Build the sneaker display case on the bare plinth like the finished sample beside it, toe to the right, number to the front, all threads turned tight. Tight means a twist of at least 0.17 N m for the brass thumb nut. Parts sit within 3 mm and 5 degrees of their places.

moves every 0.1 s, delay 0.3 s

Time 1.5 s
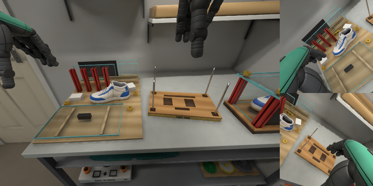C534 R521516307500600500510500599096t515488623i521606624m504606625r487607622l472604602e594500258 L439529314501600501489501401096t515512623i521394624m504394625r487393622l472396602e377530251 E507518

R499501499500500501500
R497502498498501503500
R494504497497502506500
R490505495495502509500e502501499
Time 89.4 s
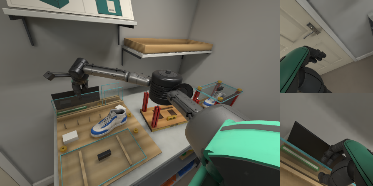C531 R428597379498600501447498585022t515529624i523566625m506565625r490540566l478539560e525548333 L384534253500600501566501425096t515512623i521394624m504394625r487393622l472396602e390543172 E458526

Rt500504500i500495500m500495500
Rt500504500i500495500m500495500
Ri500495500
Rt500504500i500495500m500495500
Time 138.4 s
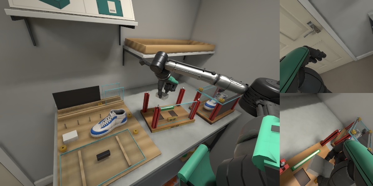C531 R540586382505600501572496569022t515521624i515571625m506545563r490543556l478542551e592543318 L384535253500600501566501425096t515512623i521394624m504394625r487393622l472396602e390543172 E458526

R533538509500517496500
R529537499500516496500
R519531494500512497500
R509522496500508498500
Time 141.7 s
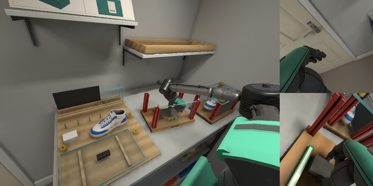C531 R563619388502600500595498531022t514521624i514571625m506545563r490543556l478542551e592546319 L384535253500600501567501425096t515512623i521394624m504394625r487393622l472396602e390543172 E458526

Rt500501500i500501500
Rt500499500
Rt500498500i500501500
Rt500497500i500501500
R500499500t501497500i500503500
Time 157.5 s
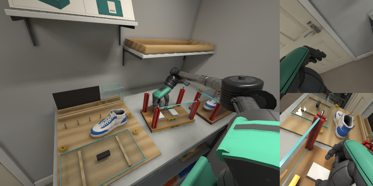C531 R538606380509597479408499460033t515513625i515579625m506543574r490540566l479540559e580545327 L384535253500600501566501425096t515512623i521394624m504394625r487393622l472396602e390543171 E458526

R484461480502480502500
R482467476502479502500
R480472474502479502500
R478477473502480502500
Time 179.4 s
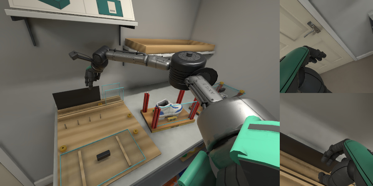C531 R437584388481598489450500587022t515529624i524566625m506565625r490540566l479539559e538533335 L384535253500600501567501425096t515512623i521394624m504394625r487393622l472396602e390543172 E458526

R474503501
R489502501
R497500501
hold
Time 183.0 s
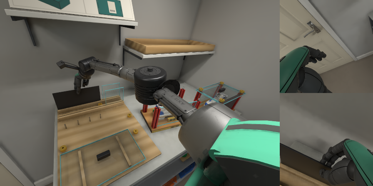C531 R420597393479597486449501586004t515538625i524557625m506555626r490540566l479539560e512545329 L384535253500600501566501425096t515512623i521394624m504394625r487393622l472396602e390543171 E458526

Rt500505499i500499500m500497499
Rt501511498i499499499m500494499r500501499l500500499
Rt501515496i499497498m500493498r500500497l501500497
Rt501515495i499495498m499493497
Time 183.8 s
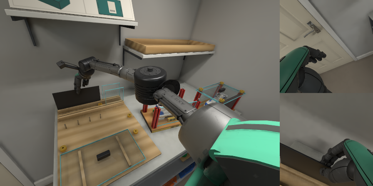C531 R420597393479597487449501586000t515540625i524554625m506554626r490540563l479539557e512545329 L384535253500600501567501425096t515512623i521394624m504394625r487393622l472396602e390543172 E458526

R500472494500502500500r500500497l500500498e505483502
R501469484500503500500e516479505
R505468471501504500500t501513495r499501497l500501498e528473509
R515469461501504500500e541472511
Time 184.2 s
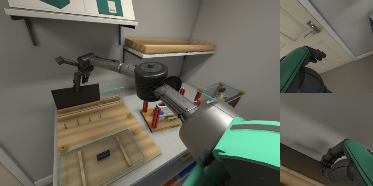C531 R420592392479597487450501586000t515540625i524554625m507554626r491540560l479540554e512542329 L384535253500600501567501425096t515512623i521394624m504394625r487393622l472396602e390543171 E458526

R526469459500503500500e547472509
R536469464500502499500e550477506
R543471471m499492496r500502499l500501499e551481502
R548471477500501499500
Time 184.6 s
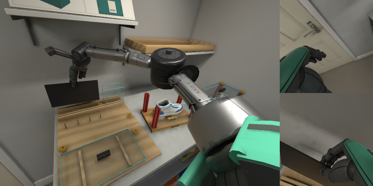C531 R424580381479597489454500589000t515540625i524554625m506554626r490541557l479541552e523532332 L384535253500600501566501425096t515512623i521394624m504394625r487393622l472396602e390543171 E458526

R552475483
R554476488499501499500
R556478494
R557478497
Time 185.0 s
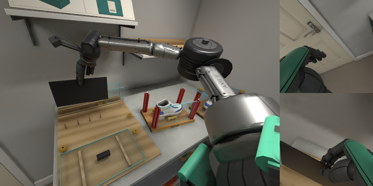C531 R441568370479597491457499590000t515539625i524554625m506553626r490542556l478542551e543524333 L384535253500600501566501425096t515512623i521394624m504394625r487393622l472396602e390543172 E458526

R557480501500500500500
R557481504500501499500e546510485
R558483508
R557483511
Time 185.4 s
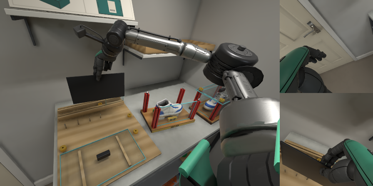C531 R463560367479597491457499590000t515539625i524554625m506553626r490543556l478542551e564525331 L384535253500600501566501425096t515512623i521394624m504394625r487393622l472396602e390543172 E458526

R558485514
R557485516500501500500
R557488518
R556489519
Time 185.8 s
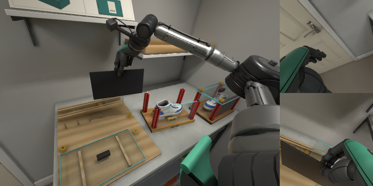C531 R485554371479597491458499591000t515539625i524554625m506553626r490543556l478542551e581531325 L384535253500600501566501425096t515512623i521394624m504394625r487393622l472396602e390543172 E458526

R555489521
R554491524500501499500t501512496m500491495
R553493526
R552496527501502499500
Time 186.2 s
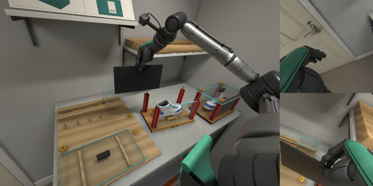C531 R507549378479597491459499591000t515539625i524554625m506553626r490543556l478542551e591538318 L384535253500600501566501425096t515512623i521394624m504394625r487393622l472396602e390543171 E458526

R552499529
R549504530501502500500
R545511530500503500500
R535516524501503499500
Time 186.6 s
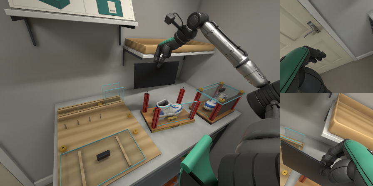C531 R528547388479598492461499592000t516539625i524554625m508553626r490543556l478542551e596542314 L384535253500600501566501425096t515512623i521394624m504394625r487393622l472396602e390543171 E458526

R522517515501502499500
R510513507
R503507502500501500500e501505498
Re500503499
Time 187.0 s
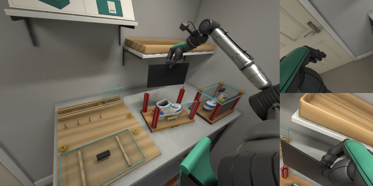C531 R545551399479598493464499593000t516539625i524554625m508553626r490543556l478542551e597543313 L384535253500600501566501425096t515512623i521394624m504394625r487393622l472396602e390543171 E458526

hold
R499497500501500500500
hold
hold
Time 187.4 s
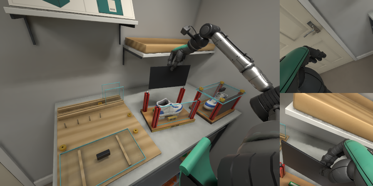C532 R547554400479598494465499594000t516539625i524554625m508553626r490543556l478542551e598544312 L384534253500600501566501425096t515512623i521394624m504394625r487393622l472396602e390543172 E458526

R500499499501498500500
R500499499501496501500
R500499500502495501500
R501499500502495501500
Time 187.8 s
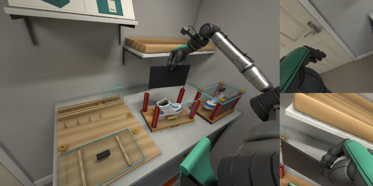C532 R546553400479598494465498594000t516539625i524554625m508553626r490543556l478542551e598544312 L384534253500600501566501425096t515512623i521394624m504394625r487393622l472396602e390543172 E458526

hold
hold
hold
hold
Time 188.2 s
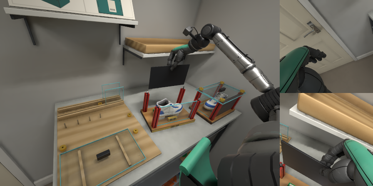C532 R546553400478598495459495591000t516539625i524554625m508553625r490543556l478542551e599545312 L384534253500600501566501425096t515512623i521394624m504394625r487393622l472396602e390543172 E458526

hold
R499500499
hold
R500499499
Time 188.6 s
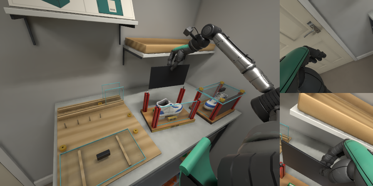C532 R547553400478597495458495591000t516539625i524554625m508553626r490543556l478542551e599545312 L384534253500600501566501425096t515512623i521394624m504394625r487393622l472396602e390543172 E458526

hold
R500499499
hold
R500501500499499500500
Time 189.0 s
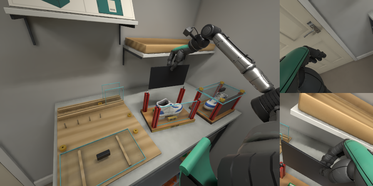C532 R546554400478597495458495591000t516539625i524554625m508553625r490543556l478542551e599545312 L384534253500600501566501425096t515512623i521394624m504394625r487393622l472396602e390543172 E458526

R501503500
R501507500498498501500
R502511500
R502513500
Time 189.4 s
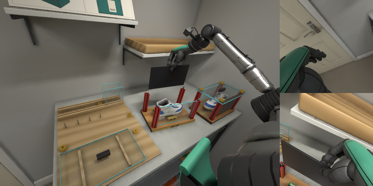C532 R546554400478597494458496591000t516539625i524554625m508553625r490543556l478542551e599545312 L384534253500600501566501425096t515512623i521394624m504394625r487393622l472396602e390543172 E458526

R502512500
R500509499
R498505499
R497504499
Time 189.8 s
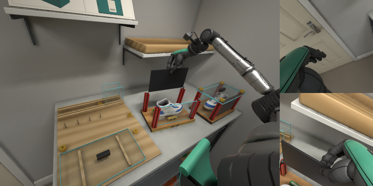C532 R547558400477597493457497590000t516539625i524554625m508553625r490543556l478542551e599545311 L384534253500600501566501425096t515512623i521394624m504394625r487393622l472396602e390543172 E458526

R500505500
R502507500500500501500
R504506501500500502500
R503505501499500502500
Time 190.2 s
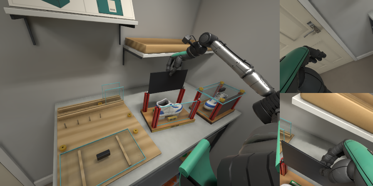C532 R546561400478597493457497590000t516539625i524554625m508553625r490543556l478542551e600546310 L384534253500600501566501425096t515512623i521394624m504394625r487393622l472396602e390543172 E458526

hold
hold
hold
R500506499
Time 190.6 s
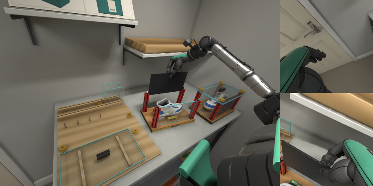C532 R547564400475597492457497590000t516539625i524554625m508553625r490543556l478542551e600547309 L384534253500600501566501425096t515512623i521394624m504394625r487393622l472396602e390543172 E458526

R500516499
R501533500
R500544500
R501549500
R500545500e503508494
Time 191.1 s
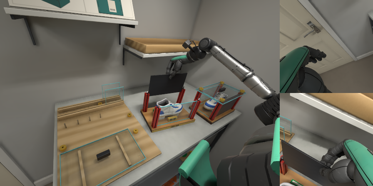C532 R547567400475597492457497590000t516539625i524554625m508553625r490543556l478542551e601547309 L384534253500600501566501425096t515512623i521394624m504394625r487393622l472396602e390543172 E458526

R501534500
R500523500
R500514499
R500509499
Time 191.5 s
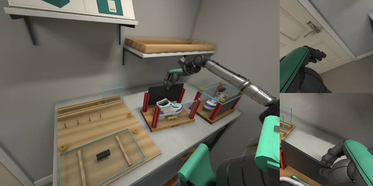C532 R547585400476597491456497590000t516539625i524554625m508553625r490543556l478542551e603549306 L384534253500600501566501425096t515512623i521394624m504394625r487393622l472396602e390543172 E458526

hold
R500501500
hold
hold
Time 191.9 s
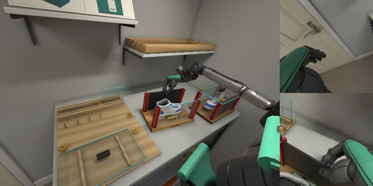C532 R548592400475597492457497590000t516539625i524554625m508553625r490543556l478542551e603550305 L384534253500600501566501425096t515512623i521394624m504394625r487393622l472396602e390543172 E458526

Rt500509497i499497498m498493496
Rt500503499i500499500m499498499
Rt500499500i500501500m500501500
R500499500t500499500i500501500m501502500
Rt500498500i500502500m501502500
Rt500498500i500503500m500502500
Rt500495500i500506500m500506500r500499501l500499501
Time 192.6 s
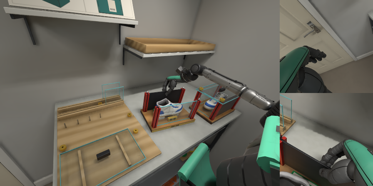C532 R547593400475597492457497590002t516538625i524555626m507554626r490543556l478542551e603550305 L384534253500600501566501425096t515512623i521394624m504394625r487393622l472396602e390543172 E458526

Rt500491500i500510500m500511500r500497503
Rt499493499i500507500m499509500r500498506l501498505
Rr500499504l501499504
Rr500500503
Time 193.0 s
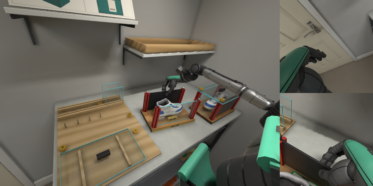C532 R547593400475597492457497590010t516534625i524560625m507558626r490542557l478541551e603550305 L384534253500600501566501425096t515512623i521394624m504394625r487393622l472396602e390543172 E458526

Rr500500502l501498503
Rr500500502l501499503
Rr500500502
R500499500r500500502
Rr500500502l500500501
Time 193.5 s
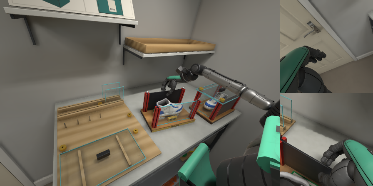C532 R547593400475597492457497590022t515529624i524565625m507565626r490540562l479539556e603550305 L384534253500600501566501425096t515512623i521394624m504394625r487393622l472396602e390543172 E458526

R500497500r500500502l500500501
R500492499
R499484499
R494475498
R486469497
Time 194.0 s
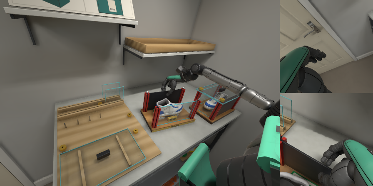C532 R547592400475597492457497590022t515528624i524565625m506565626r490540566l479539559e603550305 L384534253500600501566501425096t515512623i521394624m504394625r487393622l472396602e390543172 E458526

R471470494
R459476491501500499500
R450483487
R448489485
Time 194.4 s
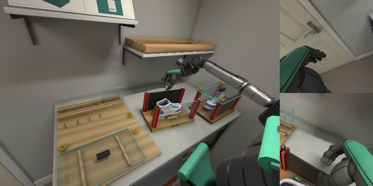C532 R544582400475597492457496590022t515528624i524565625m506565626r490540566l479539559e603549306 L384534253500600501566501425096t515512623i521394624m504394625r487393622l472396602e390543172 E458526

R447495483500499499500
R447500484501498497500
R447507488502498495500
R447513495503498494500
